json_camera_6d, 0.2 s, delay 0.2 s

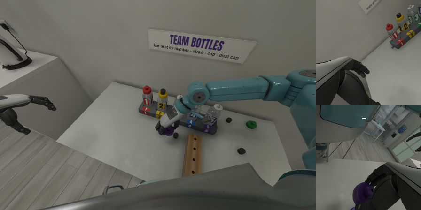R 47 116 491, 2 62 79, -94 27 -19, 43, tips 15 13 124, 21 72 125, 4 71 126. L -428 49 381, 0 62 79, -26 76 -60, 85, tips 15 3 124, 21 -97 125, 4 -97 125. Base. Camera 622, 0 -62 -78
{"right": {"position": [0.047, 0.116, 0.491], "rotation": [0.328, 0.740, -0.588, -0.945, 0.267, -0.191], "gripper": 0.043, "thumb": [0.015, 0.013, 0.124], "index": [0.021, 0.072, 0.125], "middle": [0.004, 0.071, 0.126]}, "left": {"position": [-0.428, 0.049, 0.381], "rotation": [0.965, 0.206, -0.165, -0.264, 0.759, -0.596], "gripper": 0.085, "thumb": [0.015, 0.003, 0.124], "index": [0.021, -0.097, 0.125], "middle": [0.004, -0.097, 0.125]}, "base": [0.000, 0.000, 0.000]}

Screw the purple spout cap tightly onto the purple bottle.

{"right": {"position": [0.054, 0.112, 0.493], "rotation": [0.327, 0.739, -0.589, -0.945, 0.266, -0.191], "gripper": 0.029, "thumb": [0.016, 0.041, 0.118], "index": [0.020, 0.054, 0.120], "middle": [0.005, 0.059, 0.122]}, "left": {"position": [-0.428, 0.048, 0.382], "rotation": [0.964, 0.206, -0.166, -0.264, 0.758, -0.597], "gripper": 0.085, "thumb": [0.015, 0.003, 0.125], "index": [0.021, -0.097, 0.125], "middle": [0.004, -0.097, 0.125]}, "base": [0.000, 0.000, 0.000]}
